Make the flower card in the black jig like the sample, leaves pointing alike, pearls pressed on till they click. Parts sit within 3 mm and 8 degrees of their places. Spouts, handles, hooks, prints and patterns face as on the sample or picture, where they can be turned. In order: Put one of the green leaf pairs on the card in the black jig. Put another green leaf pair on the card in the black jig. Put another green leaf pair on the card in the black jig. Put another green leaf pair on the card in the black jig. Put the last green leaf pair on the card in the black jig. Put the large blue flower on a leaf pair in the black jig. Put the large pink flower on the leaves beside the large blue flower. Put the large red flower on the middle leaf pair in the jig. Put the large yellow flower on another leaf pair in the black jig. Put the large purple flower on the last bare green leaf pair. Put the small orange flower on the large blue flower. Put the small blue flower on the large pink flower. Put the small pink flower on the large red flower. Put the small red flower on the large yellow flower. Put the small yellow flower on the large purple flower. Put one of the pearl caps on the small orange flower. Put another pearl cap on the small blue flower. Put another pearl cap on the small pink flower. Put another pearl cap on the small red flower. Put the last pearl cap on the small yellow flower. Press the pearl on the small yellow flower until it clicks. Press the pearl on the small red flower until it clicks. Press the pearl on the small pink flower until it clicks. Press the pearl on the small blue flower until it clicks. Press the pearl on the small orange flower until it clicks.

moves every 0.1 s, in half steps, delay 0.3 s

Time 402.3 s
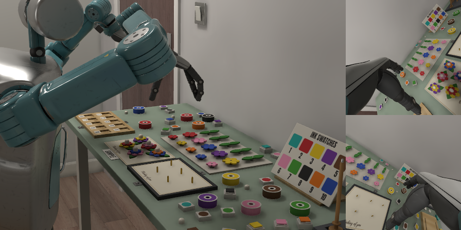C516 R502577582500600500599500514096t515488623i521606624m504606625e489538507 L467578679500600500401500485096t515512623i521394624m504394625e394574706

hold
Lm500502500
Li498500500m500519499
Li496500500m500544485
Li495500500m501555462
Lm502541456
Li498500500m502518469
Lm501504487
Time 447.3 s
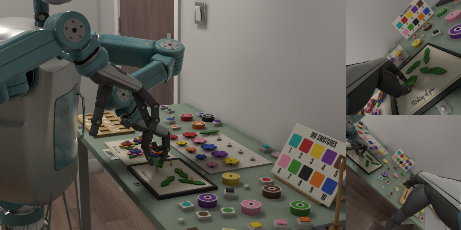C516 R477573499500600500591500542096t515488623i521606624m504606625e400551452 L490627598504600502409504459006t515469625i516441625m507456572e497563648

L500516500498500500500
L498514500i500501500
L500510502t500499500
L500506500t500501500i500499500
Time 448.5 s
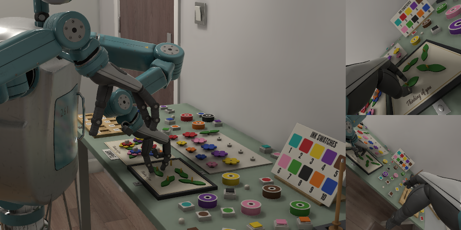C516 R477573499500600500591500542096t515488623i521606624m504606625e400551452 L490632598504600501409504458011t515472625i515437625m507456572e496566648

L500490500
L500482500
L500474500
L506470506500506500500e504464510
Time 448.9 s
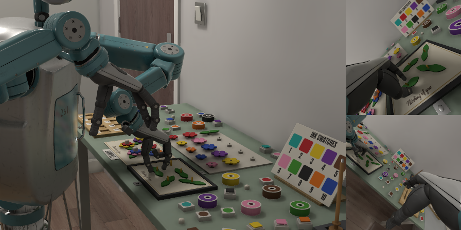C516 R477573499500600500591500542096t515488623i521606624m504606625e400551452 L490631598504600501409504458013t515473625i515434625m507456574e496566648

L511470518500514500500e505440524
L525472539500524502500e498430558
L538478559502532502500e488438602
L545484574500538500500e469456631
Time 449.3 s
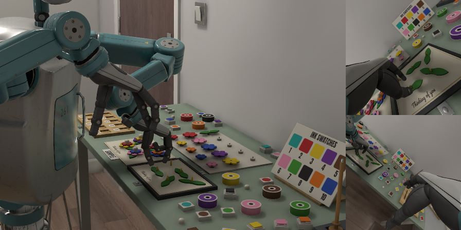C516 R477573499500600500591500542096t515488623i521606624m504606625e400551452 L491626599504600501408504461013t515473625i515434625m507456574e497562650

L547492582500540500500e451472646
L549496584500538500500e433478648
L549498584500538500500e417482639
L547498582500540500500e404500629
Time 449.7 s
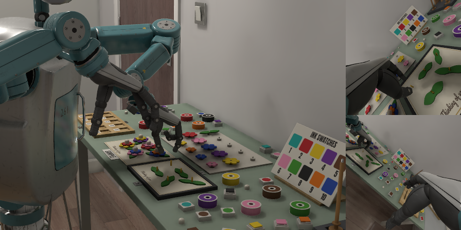C516 R477573499500600500591500542096t515488623i521606624m504606625e400551452 L499622612504600500401504483013t515473625i515434625m507456574e494549668

L545500584500540500500e392518618
L545502586500538500500e393520596
L543500586500538500500e399518575
L539500583500540500500e412518555
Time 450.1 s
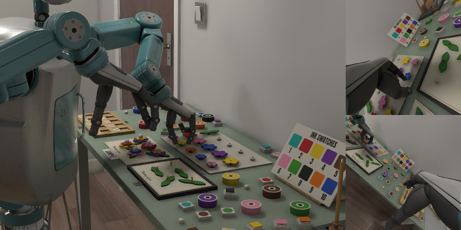C516 R477573499500600500591500542096t515488623i521606624m504606625e400551452 L509622629503600500401503512013t515473625i515434625m507456574e478547697

L537500583500540500500e427514539
L535500581500538498500e445508526
L531498581500538498500e459504517
L529500579500538500500
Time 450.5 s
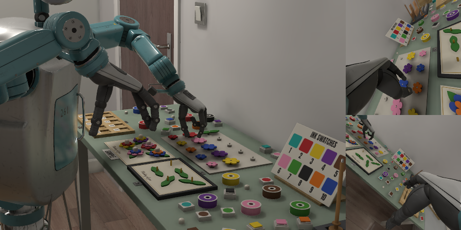C516 R477573499500600500591500542096t515488623i521606624m504606625e400552452 L517622647502600499408503539013t515473625i515434625m507456574e457551714

L529500579500538500500
L525504579502538500500
L523508581502540500500
L523516579500540500500
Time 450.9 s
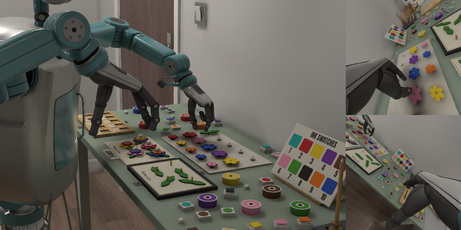C516 R477573499500600500591500542096t515488623i521606624m504606625e400551452 L524622664502600497421503561013t515473625i515434625m507456574e448552718

L521522575500540500500
L518524563500538498500
L514520545500532498500
L509514528500522498500
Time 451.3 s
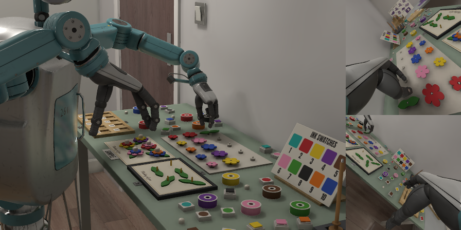C516 R477573499500600500591500542096t515488623i521606624m504606625e400551452 L529624681501600497441503580013t515473625i515434625m507456574e450553717

hold
hold
hold
L502510500502502500500
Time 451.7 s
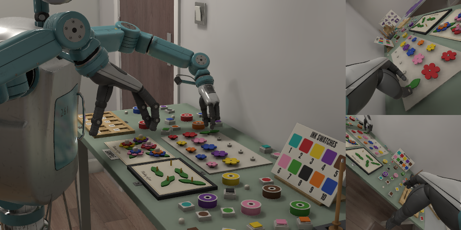C516 R477573499500600500591500542096t515488623i521606624m504606625e400551452 L531628689502600496458504591013t515473625i515434625m507456574e457556713

L502520500
L502524500500502500500
L500520500
L500514500
L500508500
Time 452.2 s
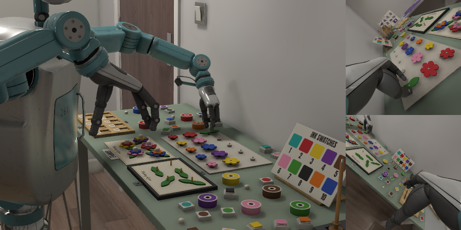C516 R477573499500600500591500542096t515488623i521606624m504606625e400551452 L532630689502600497459503591013t515473625i515434625m507456574e458556713

L500504500
L500502500
hold
Lt500494500i500505500
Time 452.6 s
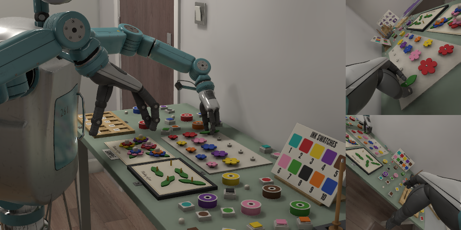C516 R477573499500600500591500542096t515488623i521606624m504606625e400551452 L532633689502600497459504591013t515473625i515434625m507456574e459558712

hold
Lt500494500i500506500
Lt500494500i501506500
Lt500494500i500501500
Lt500498499i500502499m499501499
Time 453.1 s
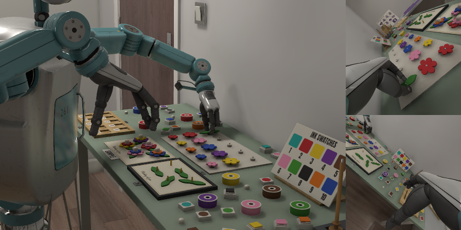C516 R477573499500600500591500542096t515488623i521606624m504606625e400551452 L532633689502600497459504591007t515469625i515438626m507456574e459558712

hold
hold
L500500500m500500499
L500498500
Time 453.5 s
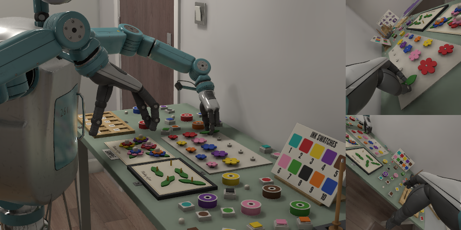C516 R477573499500600500591500542096t515488623i521606624m504606625e400551452 L532633689502600497459504591004t515467625i515439626m506456574e459558712

L500496500
L500494500
L500490500
L500484500
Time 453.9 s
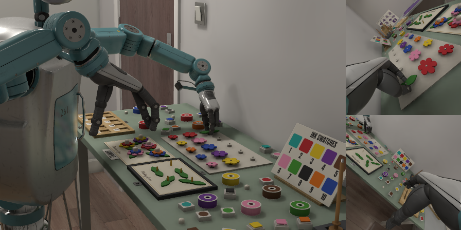C516 R477573499500600500591500542096t515488623i521606624m504606625e400551452 L532633689502600497459504591005t515468624i515440626m506456573e459558712

L496476492500496500500
L491464480500490500500
L481460457500484500500
L472466433500478500500
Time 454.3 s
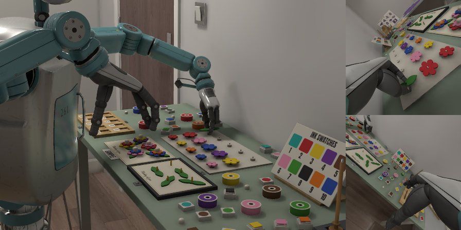C516 R477573499500600500591500542096t515488623i521606624m504606625e400551452 L532630689502600497459504591005t515468624i515440626m506456573e459557712

L465476415500474500500
L461486407500474500500
L457496400498474502500
L457500398498472502500
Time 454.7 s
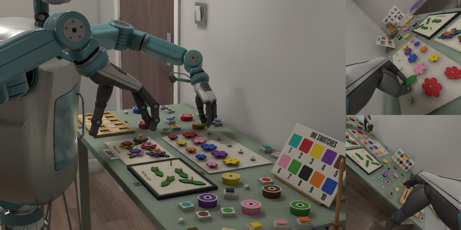C516 R477573499500600500591500542096t515488623i521606624m504606625e400551452 L527623678502600498448503585005t515468624i515440626m506456573e451554716

L457500398498472500500e508490498
L457500398500474500500
L457500400500474500500
L457502400500472500500
